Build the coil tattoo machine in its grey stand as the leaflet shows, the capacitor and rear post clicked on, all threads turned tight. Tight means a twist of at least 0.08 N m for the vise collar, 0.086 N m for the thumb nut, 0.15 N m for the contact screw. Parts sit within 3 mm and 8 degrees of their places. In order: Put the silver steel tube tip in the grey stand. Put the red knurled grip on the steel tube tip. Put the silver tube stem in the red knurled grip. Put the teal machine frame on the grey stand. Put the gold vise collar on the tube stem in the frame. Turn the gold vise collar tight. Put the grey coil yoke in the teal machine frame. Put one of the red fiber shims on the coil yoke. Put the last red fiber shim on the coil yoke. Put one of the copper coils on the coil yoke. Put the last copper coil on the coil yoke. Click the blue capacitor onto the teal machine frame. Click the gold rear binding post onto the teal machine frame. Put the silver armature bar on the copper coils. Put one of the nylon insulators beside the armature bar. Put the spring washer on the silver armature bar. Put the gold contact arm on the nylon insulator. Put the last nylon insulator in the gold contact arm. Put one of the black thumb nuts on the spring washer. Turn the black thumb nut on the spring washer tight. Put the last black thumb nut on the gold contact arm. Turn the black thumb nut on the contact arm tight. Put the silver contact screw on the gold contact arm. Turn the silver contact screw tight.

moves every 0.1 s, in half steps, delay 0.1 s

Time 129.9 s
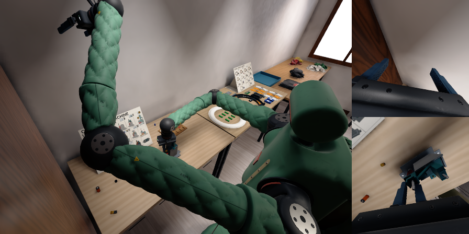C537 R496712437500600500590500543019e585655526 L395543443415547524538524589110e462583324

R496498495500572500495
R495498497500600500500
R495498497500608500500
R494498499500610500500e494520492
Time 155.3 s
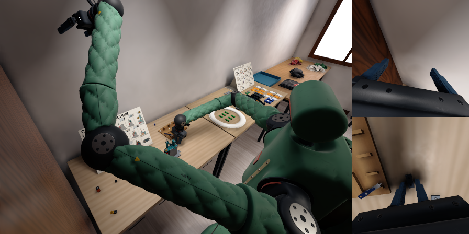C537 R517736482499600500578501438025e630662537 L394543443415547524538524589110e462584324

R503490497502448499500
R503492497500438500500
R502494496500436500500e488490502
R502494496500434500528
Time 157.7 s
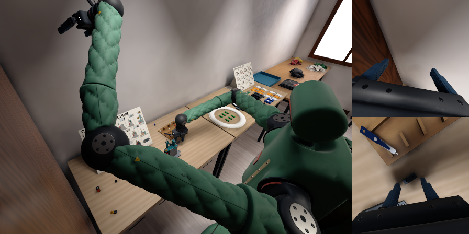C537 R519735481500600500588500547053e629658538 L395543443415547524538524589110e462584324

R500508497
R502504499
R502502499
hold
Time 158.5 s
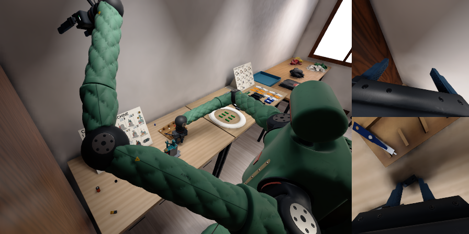C537 R519738481500600500588500547042e629659538 L395543443415547524538524589110e462584324

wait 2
R500486497
R502472496e491488502
R514454489
R525438477
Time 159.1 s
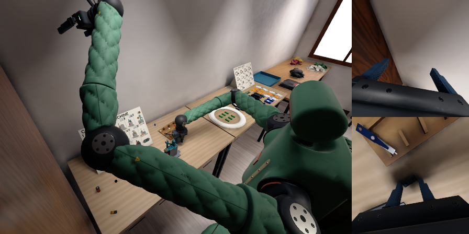C537 R519736481500600500588500547042e629658538 L394543443415547524538524589110e462584324

R532428461501504502500
R531420446503506503500
R525420433503506503500
R516428425501508502500
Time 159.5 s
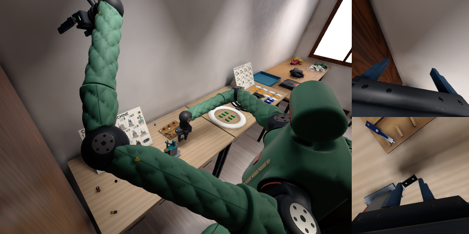C537 R525721473498600501589501545042e632653540 L395543443415546524538524589110e462584324

R504436417503510503500
R493444413503510503500e424498490
R480454406503510503500e405500485
R465462407503508503500
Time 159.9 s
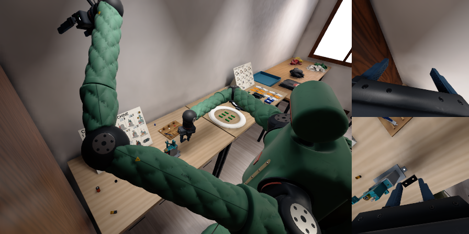C537 R526706454495600503592503538042e616651538 L394543443415547524538524589110e462584324

R447476419503508503500
R431488435503508503500
R426500460
R434510489500502503500
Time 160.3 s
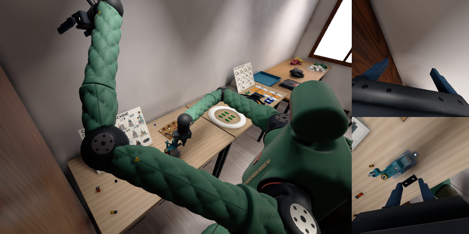C537 R515702439494600506594504533042e598653532 L394543443415547524538524589110e462584324

R458516509
R481518515
R494514515
R496510511
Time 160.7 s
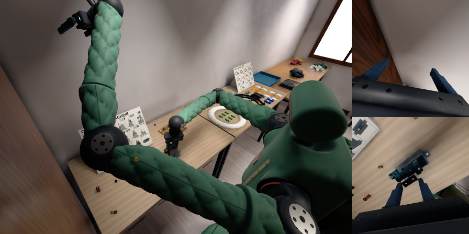C537 R504706440493600505595505532042e593655530 L395543443415547524538524589110e462584324

R495504504
R497502500
R499500498
hold
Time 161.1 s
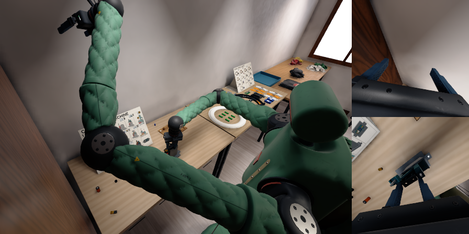C537 R504708441493600505595505532042e593656530 L394543443415547524538524590110e462584324

hold
hold
hold
hold
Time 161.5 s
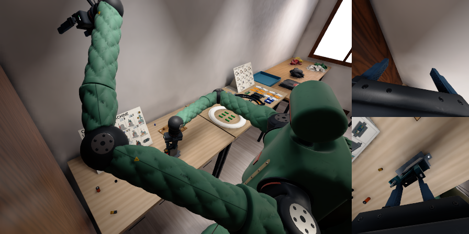C537 R504708441492600505595505532042e593656530 L395543443415547524538524589110e462584324

hold
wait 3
R500496500
R497498503499500498500
R495498504
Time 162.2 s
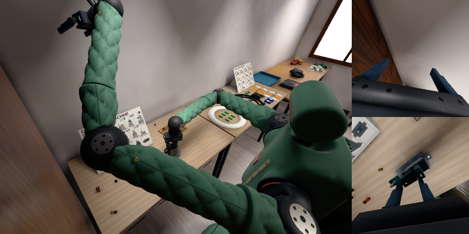C537 R503708442492600505595505532042e593656530 L395543443415547524538524589110e462584324

R498500501
R500502497
R502504496
R502502496
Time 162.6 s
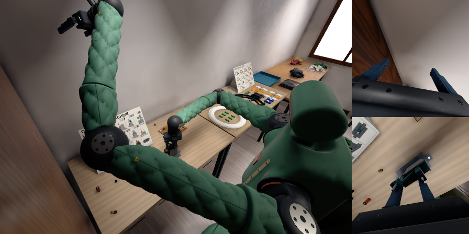C537 R503709442493600505595505532042e594656530 L395543443415547524538524589110e462584324

R500500497
hold
hold
R502498496500500500504
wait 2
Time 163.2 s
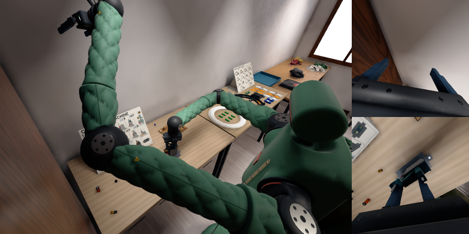C537 R503709442493600505595505532042e594656530 L395543443415547524538524589110e462584324

hold
R502498499
hold
hold
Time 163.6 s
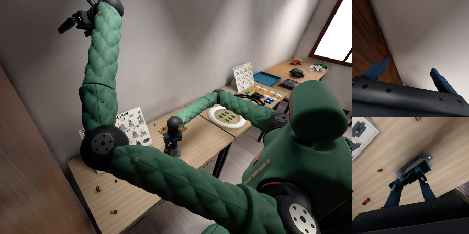C537 R503710442493600505595505532046e594656530 L394543443415547524538524589110e462584324

hold
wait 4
R504490492
R505484488
R505482488
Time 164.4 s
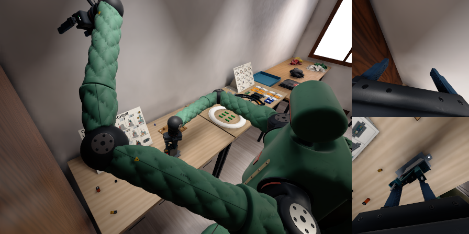C537 R503709442493600505595505532046e594656530 L395543443415547524538524589110e462584324

R510482490
R536484494
R567486502500502500500e544490519
R588486519
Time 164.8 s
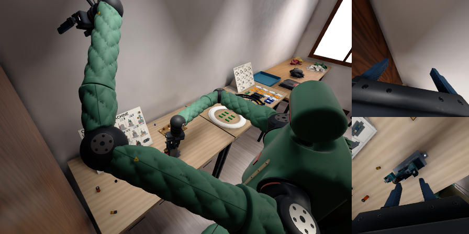C537 R509706441493600505595505532046e595655531 L394543443415547524538524589110e462584324

R596488538499502498477
R592492556497502497500
R580498569497504497500
R566502583
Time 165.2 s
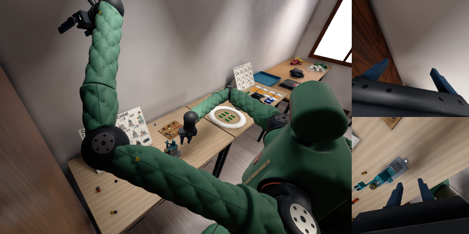C537 R530704453494600503595505530023e623651539 L395542443415546524538524589110e462584324

R555506592499504496500
R542510595499504496500e602476507
R533514600499504496500e591474503
R522518603499504498500
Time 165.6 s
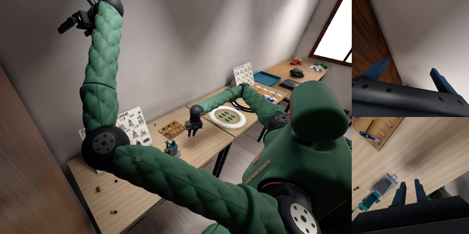C537 R540707472496600502596503527023e643647541 L394543443415547524538524589110e462584324

R511520602499504498500
R501526602500504497500
R490530601500504497500
R479534597
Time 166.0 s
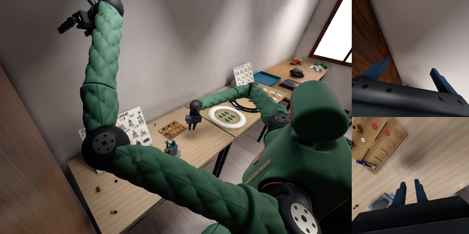C537 R541712495498600501597501525023e658643540 L395543443415546524538524589110e462584324

R468538591499502498500
R456544582499502498500
R447546572502502499500
R446542554e437524502
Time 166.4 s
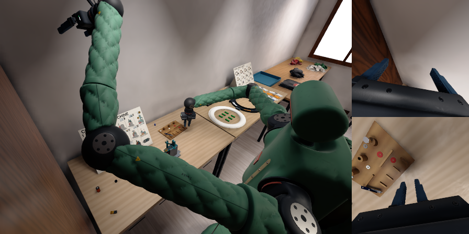C537 R533722516500600500597500523023e657646540 L394543443415547524538524589110e462584324

R449536539e439522501
R459524523e446516500
R473516512e458518499
R483506504e470516498
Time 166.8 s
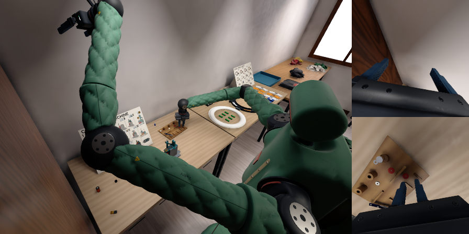C537 R523730524500600500597500523023e647649540 L394543443415547524538524589110e462584324

R492502499e476510499
R497498497
hold
hold
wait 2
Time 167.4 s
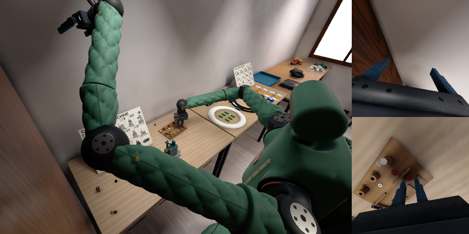C537 R521731525500600501597500523023e645650540 L395543443415547524538524589110e462584324

R500496497
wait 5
R500498497
R500504497
R500508500
R500508500
R500508497
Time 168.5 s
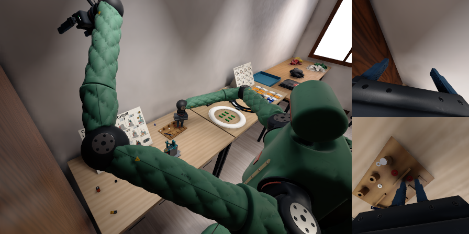C537 R521733525500600501597500523023e645651540 L395543443415547524538524589110e462584324

R500508497
R500508497
R503506497
R503506497
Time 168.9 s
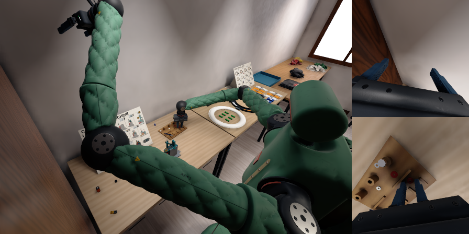C537 R521735525500600501597500523023e644651540 L395543443415547524538524589110e462584324

R500504497
R500500497
hold
hold
R500498497500500500491
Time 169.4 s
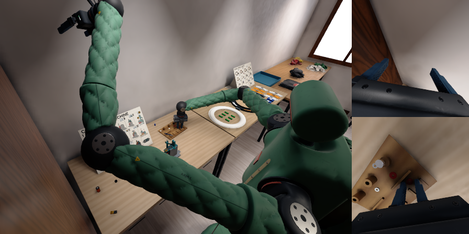C537 R521736525500600500597500523023e644652540 L395543443415547524538524589110e462584324

hold
hold
hold
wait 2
R500480497
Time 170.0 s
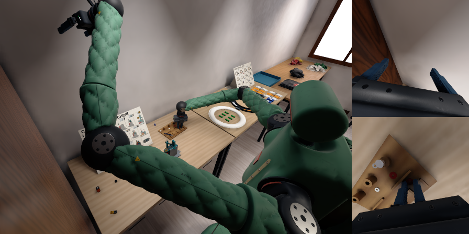C537 R521736525500600500597500523016e644652540 L395543443415547524538524589110e462584324

R501460494
R499442483
R496432467
R491424445498498501500
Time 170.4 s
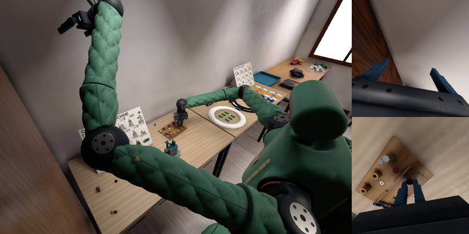C537 R520726521500600500597500523016e644649541 L395543443415547524538524589110e462584324

R489420429500498503500
R487424418500496503500
R485432412500496503500e457490501
R485440409500496503500e448492499
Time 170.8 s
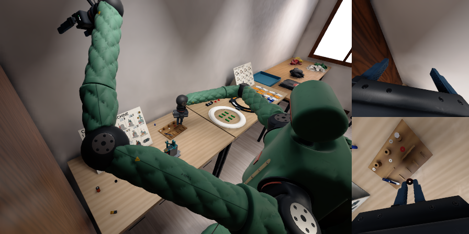C537 R518712507498600500597502525016e642647541 L395543443415547524538524589110e462584324

R483440403500496503500e445496499
R482448399498494504500e441500497
R483452397
R483458395500496503500
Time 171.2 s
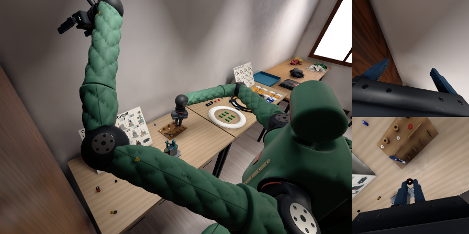C537 R514700486495600500596505528016e633645541 L394543443415547524538524589110e462584324

R479462393498494504500
R478470391498494504500
R478480394500496503500
R475492391500496503500e407512478
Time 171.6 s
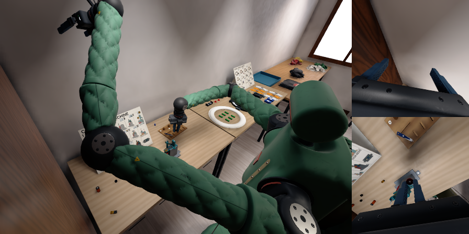C537 R510693463492600499595508531016e617646539 L394543443415547524538524589110e462584324

R475504394500496503500e409518474
R476526411500496503500e419526471
R477542431
R483546460
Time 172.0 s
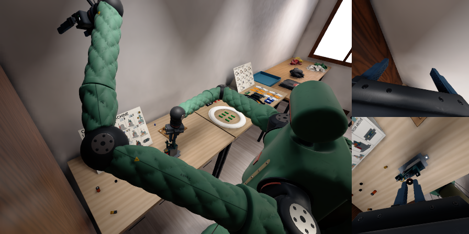C537 R504697443491600499594509534016e598649533 L394543443415547524538524589110e462584324

R489546480498500501500
R493534498
R497524503
R498512501
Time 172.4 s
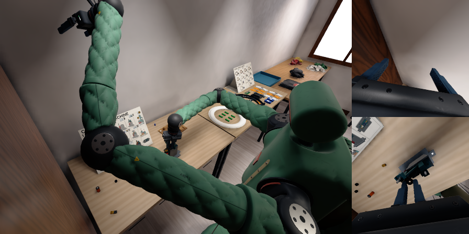C537 R501706440490600498594510534016e594654531 L395543443415547524538524589110e462584324

R498504501
R499500498
hold
hold
